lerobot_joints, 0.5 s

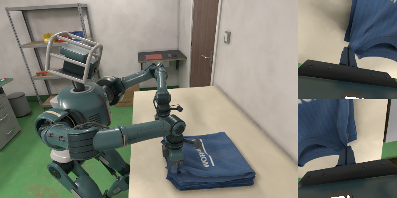R joints 112 25 -114 79 -68 81 -155, 534 -136 888, 0 0 -100, 39 -92 1, 4. L joints 113 25 -106 100 -72 81 -86, 436 70 887, 1 2 -100, 38 -92 -2, 2. Torso joints 257. Base. Camera 654 -660 1467, -33 83 -44, 94 35 -6
{"right_j1.pos": 112.3, "right_j2.pos": 24.9, "right_j3.pos": -113.8, "right_j4.pos": 78.8, "right_j5.pos": -67.6, "right_j6.pos": 81.1, "right_j7.pos": -155.3, "right_grip.pos": 3, "left_j1.pos": 112.6, "left_j2.pos": 24.6, "left_j3.pos": -106.3, "left_j4.pos": 100.4, "left_j5.pos": -71.7, "left_j6.pos": 81.3, "left_j7.pos": -86.2, "left_grip.pos": 2, "t1.pos": 257.4, "forward.pos": 0.0, "left.pos": 0.0, "turn_left.pos": 0.0}

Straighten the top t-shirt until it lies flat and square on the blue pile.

{"right_j1.pos": 111.3, "right_j2.pos": 25.6, "right_j3.pos": -114.2, "right_j4.pos": 79.9, "right_j5.pos": -68.6, "right_j6.pos": 79.9, "right_j7.pos": -154.9, "right_grip.pos": 3, "left_j1.pos": 111.5, "left_j2.pos": 24.1, "left_j3.pos": -106.9, "left_j4.pos": 100.6, "left_j5.pos": -72.9, "left_j6.pos": 80.2, "left_j7.pos": -85.5, "left_grip.pos": 0, "t1.pos": 257.4, "forward.pos": -0.1, "left.pos": 0.3, "turn_left.pos": 0.0}
